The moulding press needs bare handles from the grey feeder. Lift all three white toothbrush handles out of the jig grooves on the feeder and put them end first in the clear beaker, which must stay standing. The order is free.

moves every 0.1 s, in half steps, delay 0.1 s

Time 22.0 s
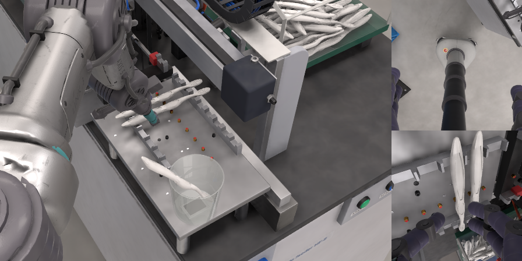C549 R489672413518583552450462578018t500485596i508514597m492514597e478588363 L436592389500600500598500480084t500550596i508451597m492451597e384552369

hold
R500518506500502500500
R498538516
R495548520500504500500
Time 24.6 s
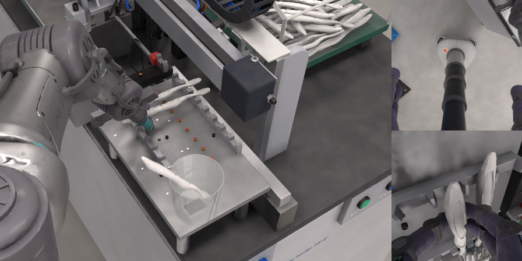C549 R487680417519584551452463579000t500497593i508503594m492505594e472596363 L436592389500600500598500480084t500550596i508451597m492451597e384552369

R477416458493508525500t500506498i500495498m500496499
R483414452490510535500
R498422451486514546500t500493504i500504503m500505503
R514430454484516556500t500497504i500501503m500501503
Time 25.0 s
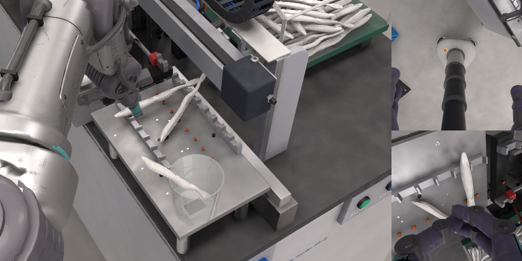C549 R483662408504589546465458584000t500499593i508502594m492503594e485573360 L436592389500600500598500480084t500550596i508451597m492451597e384552369

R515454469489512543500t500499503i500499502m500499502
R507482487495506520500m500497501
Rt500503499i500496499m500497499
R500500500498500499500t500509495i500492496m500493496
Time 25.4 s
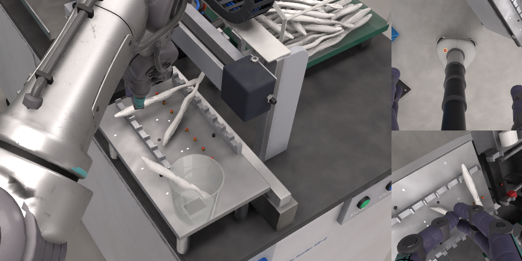C549 R485654403485590540482457589000t500496596i508503597m492504597e493569356 L436592388500600500598500480084t500550596i508451597m492451597e384552369

Rt500513492i500489494m500490494
Rt500506497i500494498m500495498
R500500500501498498500t500502499i500498499m500498500
R505508504500488489500t500498500i500502500m500502500
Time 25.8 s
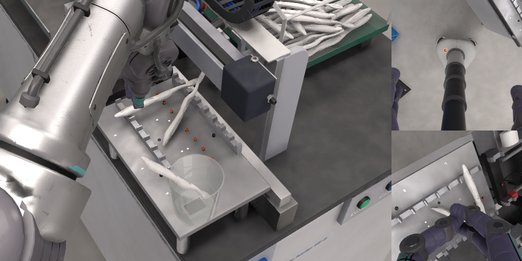C549 R485654403485591540482458589000t500499595i508501596m492501596e493569356 L436592389500600500598500480084t500550596i508451597m492451597e384552369

R513518511501478479500t500491501i500509500m500508501
R522530516501464468500t500487500i500513500m500513500
R527538520500454458500t500487501i500513501m500512501
R528540523500450453500i500509500
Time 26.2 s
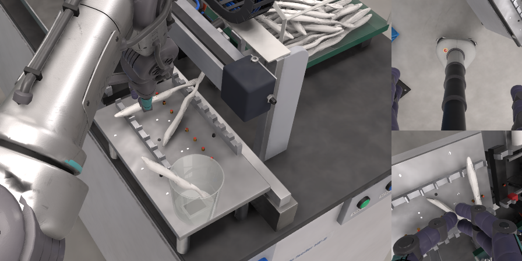C549 R489659406494592538457463582008t500490596i508509596m492509596e487574360 L436592389500600500598500480084t500550596i508451597m492451597e384552369

R528540523500448453500
R529542521500448453500
R529540521501450456500
R523532519501460462500
